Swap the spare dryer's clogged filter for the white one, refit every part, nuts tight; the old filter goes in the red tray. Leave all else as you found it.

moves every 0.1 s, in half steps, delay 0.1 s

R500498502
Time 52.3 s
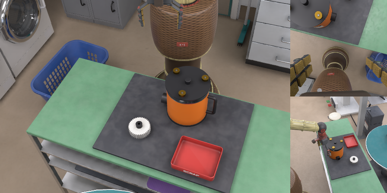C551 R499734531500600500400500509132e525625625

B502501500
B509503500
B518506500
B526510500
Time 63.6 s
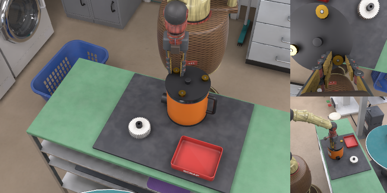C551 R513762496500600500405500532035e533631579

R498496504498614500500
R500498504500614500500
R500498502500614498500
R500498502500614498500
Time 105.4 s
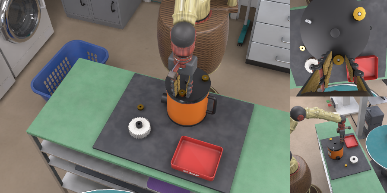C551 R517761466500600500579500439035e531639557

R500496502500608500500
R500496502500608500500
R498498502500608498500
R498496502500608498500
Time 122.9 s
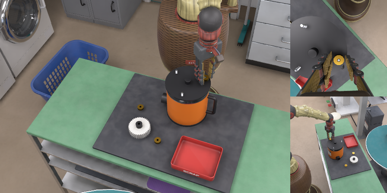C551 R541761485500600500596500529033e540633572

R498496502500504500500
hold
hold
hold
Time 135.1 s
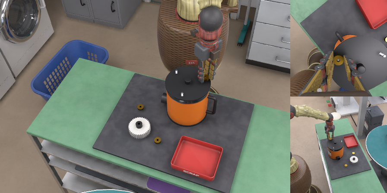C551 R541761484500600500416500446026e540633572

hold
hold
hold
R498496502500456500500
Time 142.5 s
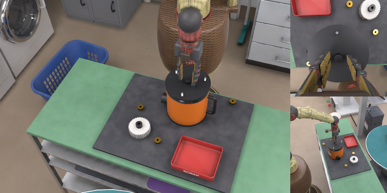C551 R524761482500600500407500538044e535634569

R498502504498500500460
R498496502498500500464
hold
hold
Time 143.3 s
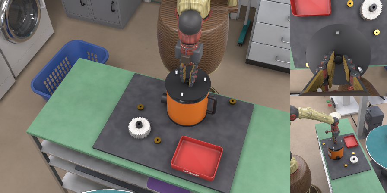C551 R524762482500600500407500537022e535634569

hold
R498488504
R498480502
R498472502
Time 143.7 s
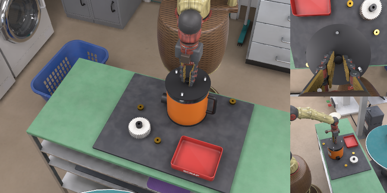C551 R524760482500600500407500537022e535633570

R500468502
R500460504
R496454502
R476444495
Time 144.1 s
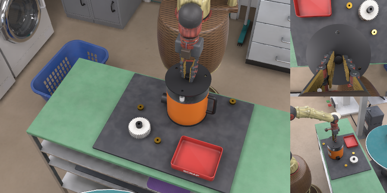C551 R523753482500600500407500537022e535631574

R455440486
R421454470
R394476459
R378492454
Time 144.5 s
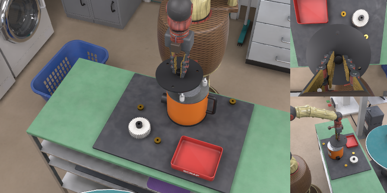C551 R505744475501600500407501537022e530632570

R376494454
R380496456
R382494458
R382496456
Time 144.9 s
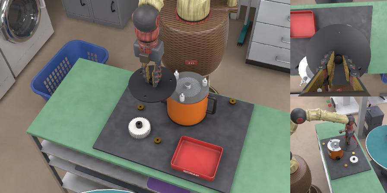C551 R480744465501600500407501537022e519638558

R380498454
R380498454
R382500454
R390514457
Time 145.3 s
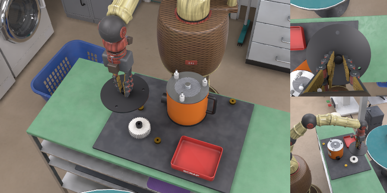C551 R457744456501600501407501537022e505649546

R402536461
R429574473
R457604484
R478620491
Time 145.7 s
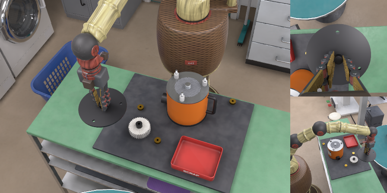C551 R441759449501600501407501538022e494663536

R490622496
R496626498
R498624500
R500614500
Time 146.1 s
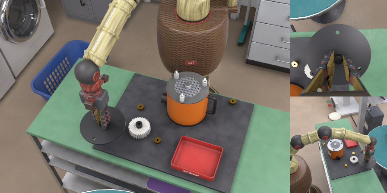C551 R438786448500600500407500538022e490675530

R502598500
R506574500
R506550502
R506530502
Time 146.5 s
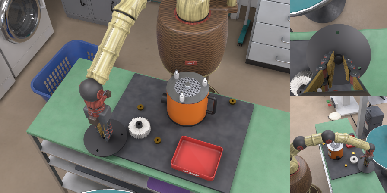C551 R438803448500600500407500538022e488683527

R504522502500500500510
R502512502
hold
hold
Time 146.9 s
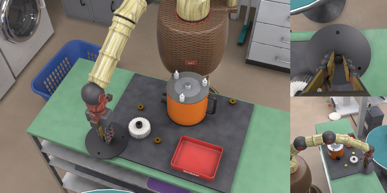C551 R438806448500600500407500538023e487686526

hold
R504496502
hold
hold
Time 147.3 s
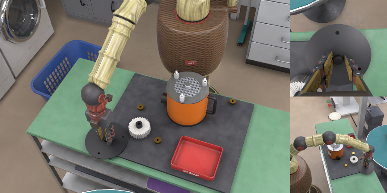C551 R438807448500600500407500538032e487685526

hold
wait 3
R504494502
R506494502
hold
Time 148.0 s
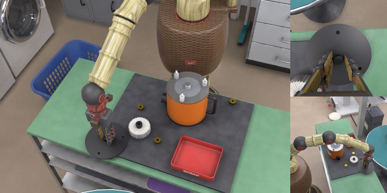C551 R439807448500600500407500537032e487685526

hold
hold
R502466502
R502434502500500500512
R502402502
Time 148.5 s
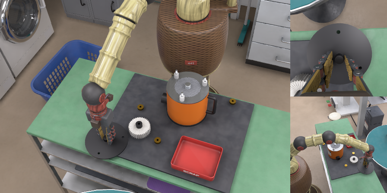C551 R439803448500600500407500537032e488681528

R506392506
R510380506
R514376509
R519374513
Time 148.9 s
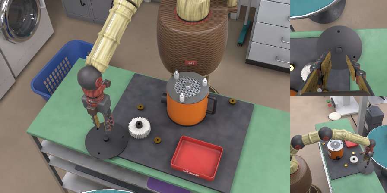C551 R440780448500600500407500537044e492669533

R529376519
R545384530
R560396539
R580428552
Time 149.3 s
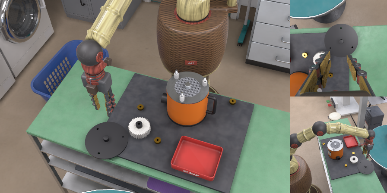C551 R446755453500600499407500538044e500654543

R595458561
R605484567
R609492567
R609498569
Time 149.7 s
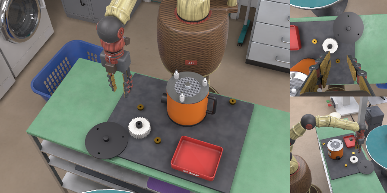C551 R466748466499600499407500538044e513641556

R607498569
R607498569
R607498569
R607498569
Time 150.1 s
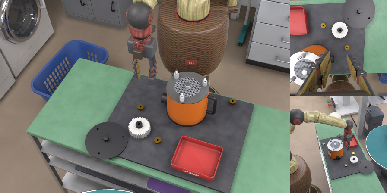C551 R488748480499600499407499538044e525633571

R605502567
R591512561
R574522548
R547530530
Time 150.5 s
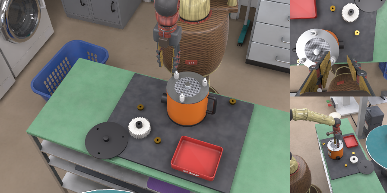C551 R509750493499600500407499538044e533629583

R521530515
R506520506
hold
hold
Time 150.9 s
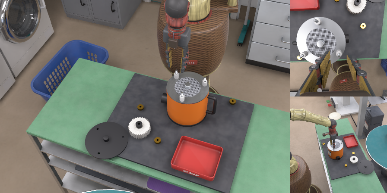C551 R513755496500600500407500538044e534630582

hold
hold
hold
R496498502
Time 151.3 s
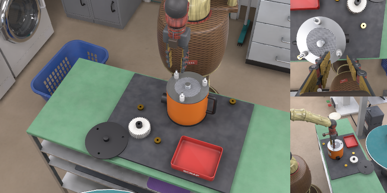C551 R514755496500600500407500537044e534630583

hold
hold
hold
R500528504500500500485
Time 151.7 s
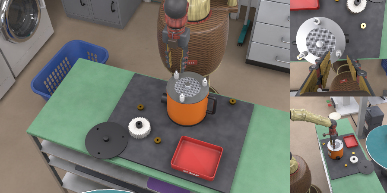C551 R513755496500600500407500537044e533630582

R500556502
R500566502
R498552502
R500528504498500500500
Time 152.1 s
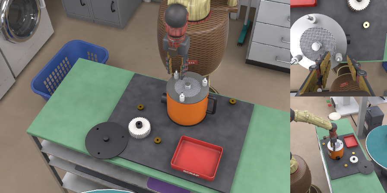C551 R513767496500600501407500537043e532633576

R500506504498500500460
R500496504498500500463
hold
hold
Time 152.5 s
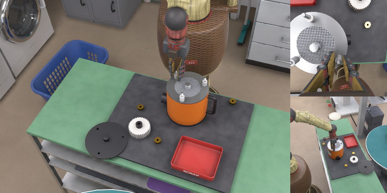C551 R513768496500600500407500537017e532633576

hold
hold
hold
hold
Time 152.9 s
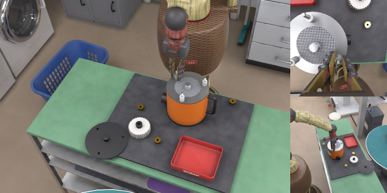C551 R513768496500600500407500537016e532633576

hold
hold
R500490502
R500480502
R500462502
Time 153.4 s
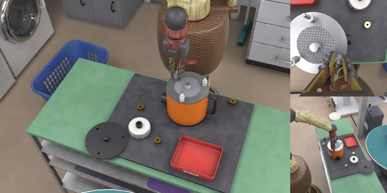C551 R513767496500600500407500537016e532633577

R500446502
R500434502
R496430502
R478430497
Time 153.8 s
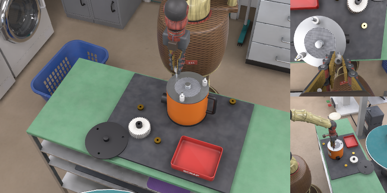C551 R513755496500600499407500537016e534629583

R452434490
R417456482
R387476472
R373492470
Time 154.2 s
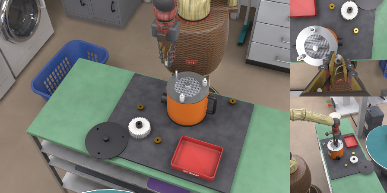C551 R498745492501600500407501538016e529629580

R371500470
R379520474
R389542477
R413576482
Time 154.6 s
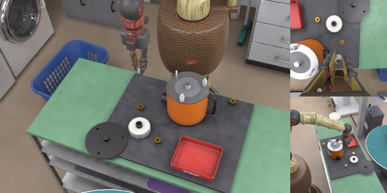C551 R472749486502600500407501538016e517635569

R435602487
R458620492
R474624495
R486628497
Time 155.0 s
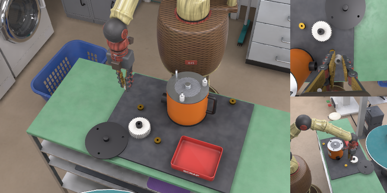C551 R460776483501600501407501538016e507645557

R492626500
R496616500
R500600502
R504578502
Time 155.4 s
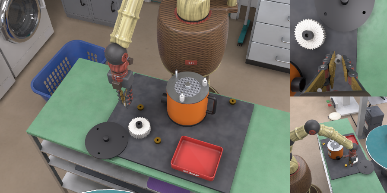C551 R459798482501600500407501538016e500657548

R506554502
R506536502
R504524502500500502510
R502512502
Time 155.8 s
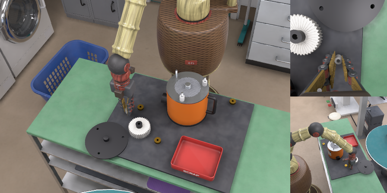C551 R459807482500600500407500538016e498662544

hold
hold
hold
hold
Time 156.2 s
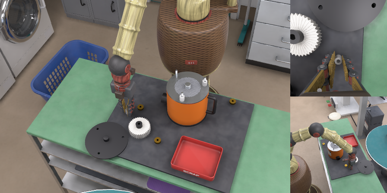C551 R459808482500600500407500538024e498662544

hold
hold
hold
hold
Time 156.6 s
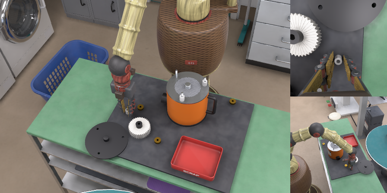C551 R459808482500600500407500538026e498662544

hold
hold
R504496502
hold
R504496500
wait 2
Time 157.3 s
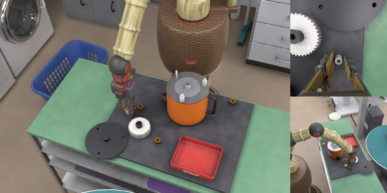C551 R460808482500600500407500538026e498662544

R502496502
R502480502
R502452502
R502420502498500500518
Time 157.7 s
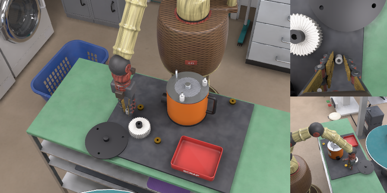C551 R460802482500600500407500538026e499660545

R504400504
R506384502
R512378499
R518376495
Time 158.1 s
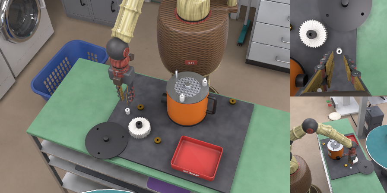C551 R461781482500600499407500538032e505648554

R524378495
R534380492
R551386488
R573408482502500498500
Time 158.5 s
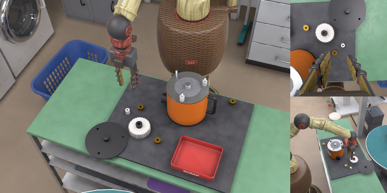C551 R468757480500600499407500538044e514639563

R595436475
R612466469
R620484468
R620494468
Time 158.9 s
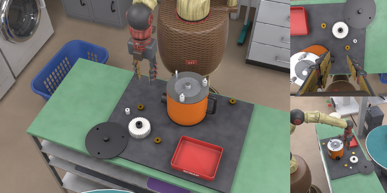C551 R489748474500600500407500538044e523636564

R620498470
R609506473
R593518477
R567528483
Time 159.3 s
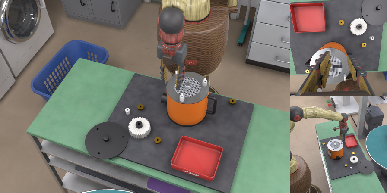C551 R512750468499600500407499538044e531636562

R536532492
R514524499
hold
hold
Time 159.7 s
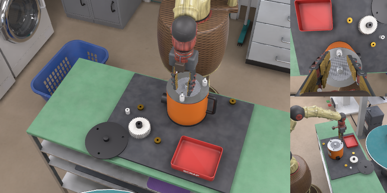C551 R518755466500600500407500538044e532637559

hold
R498498502
hold
hold
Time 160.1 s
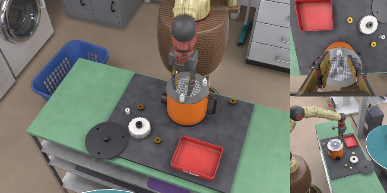C551 R518755466500600500407500538044e532637559

R496498502
hold
hold
R498498504
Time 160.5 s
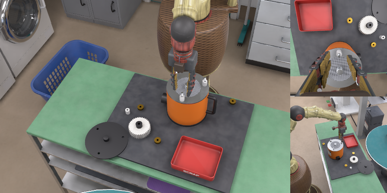C551 R517755466500600500407500538044e532637559

hold
R498502502500500500484
R498524502
R498552502
R498562502
R498552502498500500460
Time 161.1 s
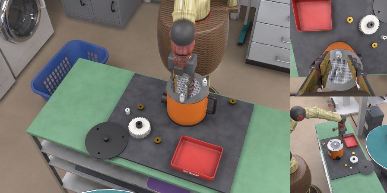C551 R517763466500600500407500538040e531640555

R498528504498500500464
hold
R500496504
hold
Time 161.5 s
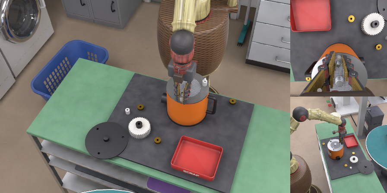C551 R517768466500600500407500538017e531641554

hold
hold
hold
hold
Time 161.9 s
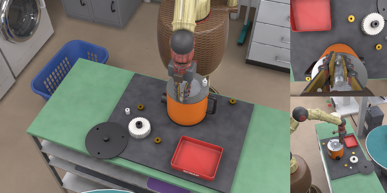C551 R517769466500600500407500538016e531641554

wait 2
R498488502
R498478502
R500462502
R500448502
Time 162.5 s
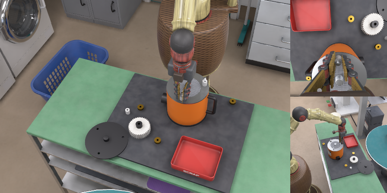C551 R517766466500600500407501538016e531640556

R500436502
R502432502
R520430493
R547432480
